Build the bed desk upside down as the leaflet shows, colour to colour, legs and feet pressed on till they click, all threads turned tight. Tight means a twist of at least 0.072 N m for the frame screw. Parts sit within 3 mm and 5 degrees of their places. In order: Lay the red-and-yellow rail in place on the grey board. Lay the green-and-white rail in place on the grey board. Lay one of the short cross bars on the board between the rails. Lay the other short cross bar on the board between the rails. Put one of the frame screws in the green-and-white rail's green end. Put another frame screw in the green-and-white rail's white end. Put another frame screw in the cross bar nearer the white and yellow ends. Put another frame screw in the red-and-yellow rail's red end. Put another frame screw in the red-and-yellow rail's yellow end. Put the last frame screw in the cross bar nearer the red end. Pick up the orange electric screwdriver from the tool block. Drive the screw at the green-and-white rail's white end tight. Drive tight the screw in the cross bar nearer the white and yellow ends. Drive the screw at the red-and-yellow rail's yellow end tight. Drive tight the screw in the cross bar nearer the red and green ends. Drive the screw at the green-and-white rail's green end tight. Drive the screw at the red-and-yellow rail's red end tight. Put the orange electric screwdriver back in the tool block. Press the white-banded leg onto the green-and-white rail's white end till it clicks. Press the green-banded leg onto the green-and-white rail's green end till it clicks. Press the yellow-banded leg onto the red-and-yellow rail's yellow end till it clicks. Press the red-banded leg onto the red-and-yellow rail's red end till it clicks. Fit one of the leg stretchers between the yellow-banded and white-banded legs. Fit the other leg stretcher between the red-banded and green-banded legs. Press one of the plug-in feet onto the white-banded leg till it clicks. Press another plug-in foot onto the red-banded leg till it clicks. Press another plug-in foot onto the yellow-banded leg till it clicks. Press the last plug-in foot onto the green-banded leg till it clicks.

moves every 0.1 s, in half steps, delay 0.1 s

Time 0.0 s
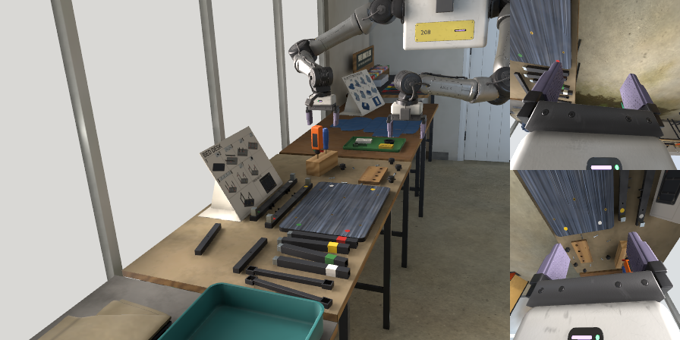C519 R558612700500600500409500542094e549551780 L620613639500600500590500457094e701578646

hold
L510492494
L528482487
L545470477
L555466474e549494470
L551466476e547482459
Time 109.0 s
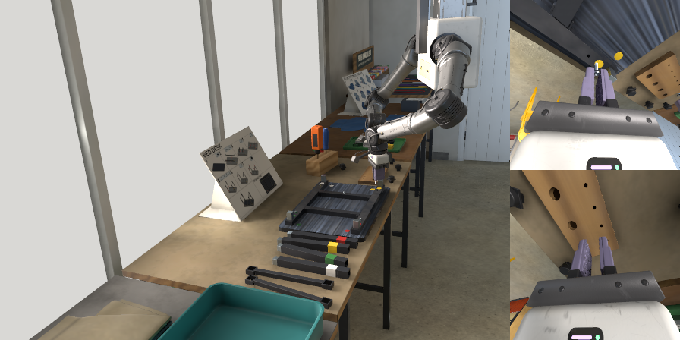C519 R626677774492599486425504566017e650626860 L612671691501600503491497600008e648589627

R531512578523514487500 L504524492
R520508556516510492500 L500518497
R514504533511506494500 L502510499
R509504521507506496500
R503502510 L500500500
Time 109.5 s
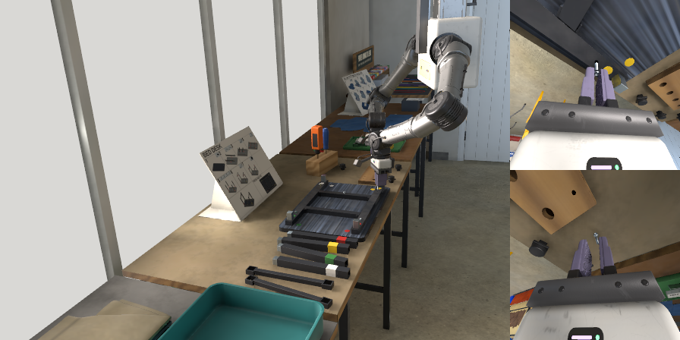C519 R632679788499600499431500572017e653624867 L612675690500600500492500600008e648591627

R501500504502500499500
R500500500
hold
hold
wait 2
L499502498500500503500
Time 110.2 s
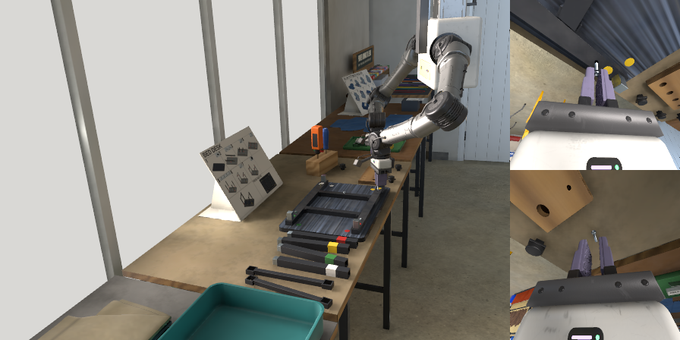C519 R632679788500600500431500572017e654624867 L612675690500600500492500600008e648591628

L499508498
L500514500
L500512500
hold
hold
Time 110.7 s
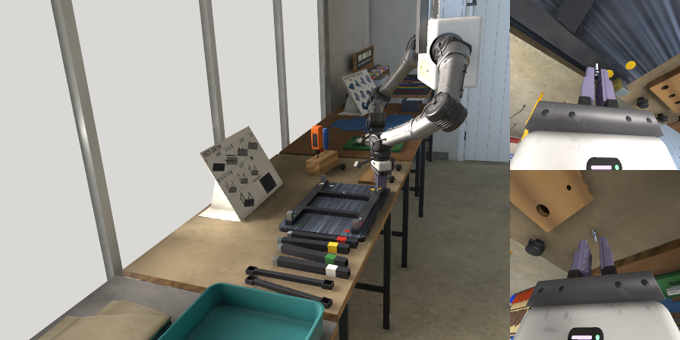C519 R632679788500600500431500572017e654624867 L612677690499600500492500600008e648592628

hold
R507516505500498500500 L500508503
R513532513500496500500e508500509 L500514503
R518540516 L501518502
R517536517 L500516500
R516532513 L499510498
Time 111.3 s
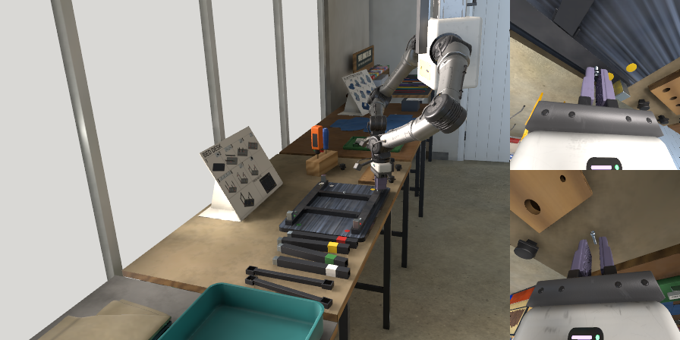C519 R635685791500600500430500571017e656625869 L612680690499600500492500600008e648594629

R512526511
R508516506
R503506503
hold
R500502500500500500484 L499502498500500500512
hold
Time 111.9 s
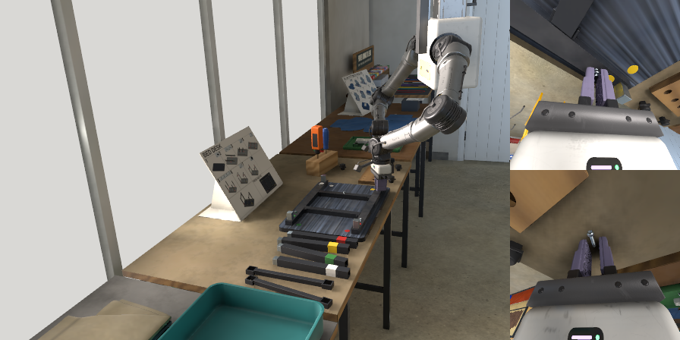C519 R637690793500600500430500571016e658625869 L612681690499600500492500600008e648594629

hold
hold
hold
hold
hold
